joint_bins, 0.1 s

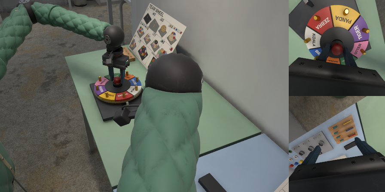R joints 119 59 -91 119 -65 103 -110, 598 -266 287, 0 0 -100, 11 99 0, 110. L joints 126 72 -121 125 100 -87 100, 600 393 88, 0 0 -100, -77 64 0, 44. Torso joints 489. Base. Camera 474 -559 706, 20 77 -60, 97 -26 -1

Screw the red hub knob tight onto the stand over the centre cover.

128 128 128 128 128 128 128 255 128 128 128 128 128 128 166 101 128 128 128 128
